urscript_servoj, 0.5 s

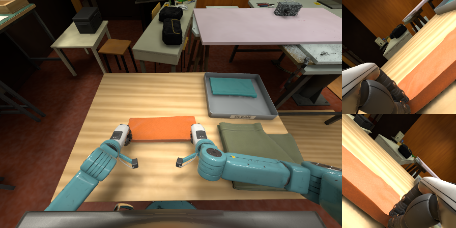R joints 38 34 -80 124 -18 -88 82, 413 -98 763, 26 -1 -97, 97 -2 26, 0, tips 14 36 126, 21 49 125, 4 49 126. L joints -4 25 -28 130 -18 -64 43, 411 181 762, 26 1 -97, -97 -1 -26, 0, tips 15 -35 125, 21 -48 125, 4 -49 125. Torso joints 259. Base. Head 0 55. Camera 160 0 1302, 57 0 -82, 0 -100 0
servoj([0.6606, 0.5881, -1.3878, 2.1672, -0.3123, -1.5446, 1.4393]) # right
rq_move(255) # right
set_thumb([0.014, 0.036, 0.126]) # right
set_index([0.021, 0.049, 0.125]) # right
set_middle([0.004, 0.049, 0.126]) # right
servoj([-0.0766, 0.4443, -0.4827, 2.2681, -0.3193, -1.1156, 0.7436]) # left
rq_move(255) # left
set_thumb([0.015, -0.035, 0.125]) # left
set_index([0.021, -0.048, 0.125]) # left
set_middle([0.004, -0.049, 0.125]) # left
set_torso([0.259])
set_base([0.000, 0.000, 0.0000])
set_head([-0.0005, 0.9607])

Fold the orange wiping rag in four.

servoj([0.6171, 0.5885, -1.4181, 2.1280, -0.3715, -1.5097, 1.4797]) # right
set_thumb([0.020, 0.075, 0.107]) # right
set_index([0.018, 0.025, 0.112]) # right
set_middle([0.005, 0.037, 0.119]) # right
servoj([-0.1268, 0.4529, -0.4955, 2.2265, -0.3771, -1.0413, 0.7970]) # left
set_thumb([0.019, -0.072, 0.107]) # left
set_index([0.018, -0.025, 0.113]) # left
set_middle([0.005, -0.038, 0.119]) # left
set_head([-0.0021, 0.9603])
